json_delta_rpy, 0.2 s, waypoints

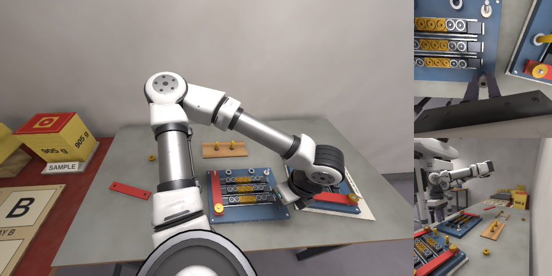R 416 -276 62, 7 1 -100, 18 -98 1, 18. Base. Camera 250 -12 552, 70 -11 -71, -15 -99 0

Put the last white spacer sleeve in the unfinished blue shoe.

{"arm": {"position": {"x": 0.0, "y": 0.0, "z": -9.7}, "grip": 0.11}, "base": {"forward": 0.1, "left": 0.0, "turn_left": 0.0}}
